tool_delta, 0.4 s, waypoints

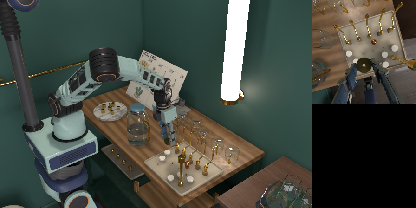R 41 929 1281, 11 99 8, 57 0 -82, 43. Base. Camera 1894, -1 51 86, 100 2 0

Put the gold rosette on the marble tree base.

R515404406502499487492
